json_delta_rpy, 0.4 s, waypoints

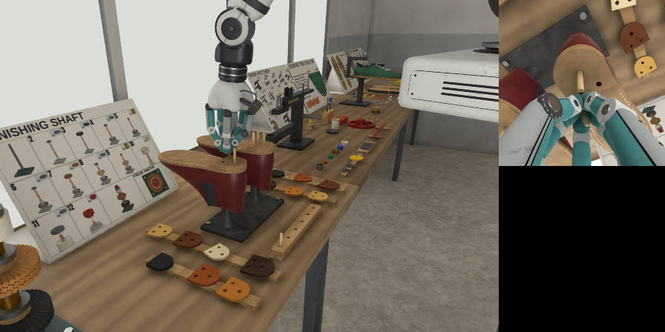R 499 306 210, 10 3 -99, 89 43 11, 3, tips 0 -8 147, 8 -2 149, 5 9 148, -7 8 148, -9 -2 147. Camera -109 771 464, 70 -61 -37, -66 -75 -1

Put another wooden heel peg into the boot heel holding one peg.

{"arm": {"position": {"x": -0.5, "y": -0.4, "z": -2.2}, "rotation": {"roll": -0.1, "pitch": 0.4, "yaw": 0.0}, "grip": 0.03, "thumb": {"thumb_x": 0.0, "thumb_y": -1.0, "thumb_z": 0.0}, "index": {"index_x": 1.1, "index_y": 0.0, "index_z": -1.0}, "middle": {"middle_x": 1.0, "middle_y": 0.3, "middle_z": 0.2}, "ring": {"ring_x": -0.9, "ring_y": 0.1, "ring_z": 0.1}, "little": {"little_x": -1.0, "little_y": 0.0, "little_z": 0.0}}}
